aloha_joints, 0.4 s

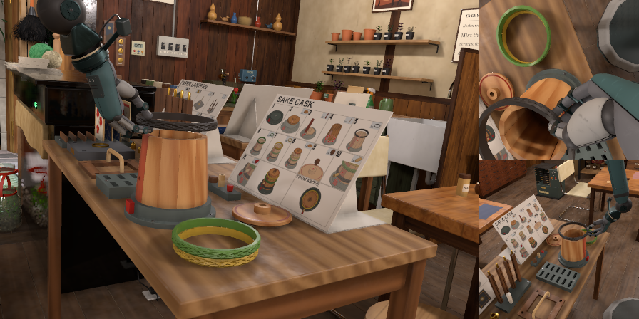R joints -28 54 144 -54 167, 404 177 224, 76 57 -31, -16 -30 -94, 9, tips 17 51 120, 21 77 127, 4 74 127. Torso joints 890. Base. Camera 360 -691 323, 26 94 -20, 96 -25 9
[-0.492, 0.942, 2.515, -0.935, 2.909, 0.10, 0.017, 0.051, 0.120, 0.021, 0.077, 0.127, 0.004, 0.074, 0.127, 0.890, 0.000, 0.000, 0.000]

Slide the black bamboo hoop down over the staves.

[-0.490, 1.093, 2.419, -0.961, 2.872, 0.00, 0.018, 0.068, 0.111, 0.021, 0.066, 0.125, 0.004, 0.067, 0.125, 0.890, 0.000, 0.000, 0.000]
